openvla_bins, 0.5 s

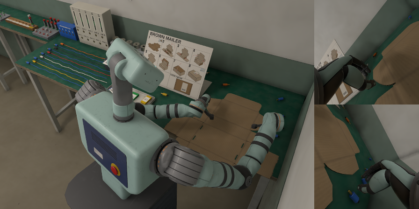R 557 103 1268, 31 61 73, 35 -78 51, 19, tips 13 22 105, 18 54 105, 3 54 105. L 269 -3 1417, 23 33 92, -35 91 -23, 22, tips 13 -22 105, 18 -56 106, 4 -56 105. Base. Camera 1037, -5 -72 -70

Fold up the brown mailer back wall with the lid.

85 67 185 184 119 156 11 128 132 127 128 126 127 128 125 128 125 99 140 129 106 119 70 128 128 128 128 128 128 128 128 128 128 128 128
